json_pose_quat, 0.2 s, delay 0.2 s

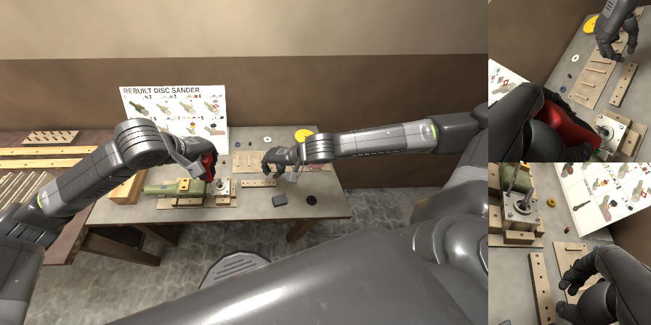R 357 -221 113, 0 0 -100, 82 57 1, 13, tips 15 33 125, 24 61 126, 7 61 125, -9 41 66, -21 39 59. L 370 -3 220, 0 0 -100, -66 75 0, 34, tips 25 -22 124, 20 -73 126, 4 -69 125, -12 -65 121, -28 -67 109. Base. Head -17 53. Camera 65 -23 641, 56 -18 -81, -30 -95 0
{"right": {"position": [0.357, -0.221, 0.113], "rotation": [0.000, 0.462, 0.887, 0.003], "gripper": 0.013, "thumb": [0.015, 0.033, 0.125], "index": [0.024, 0.061, 0.126], "middle": [0.007, 0.061, 0.125], "ring": [-0.009, 0.041, 0.066], "little": [-0.021, 0.039, 0.059]}, "left": {"position": [0.370, -0.003, 0.220], "rotation": [0.001, 0.351, -0.936, 0.000], "gripper": 0.034, "thumb": [0.025, -0.022, 0.124], "index": [0.020, -0.073, 0.126], "middle": [0.004, -0.069, 0.125], "ring": [-0.012, -0.065, 0.121], "little": [-0.028, -0.067, 0.109]}, "base": [0.000, 0.000, 0.000], "head": [-0.304, 0.933]}

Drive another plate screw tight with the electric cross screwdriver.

{"right": {"position": [0.356, -0.221, 0.113]}, "left": {"position": [0.369, -0.003, 0.221], "rotation": [-0.001, 0.342, -0.940, 0.002], "gripper": 0.020, "thumb": [0.010, -0.058, 0.110], "index": [0.020, -0.050, 0.119], "middle": [0.005, -0.060, 0.122], "ring": [-0.011, -0.064, 0.121]}}
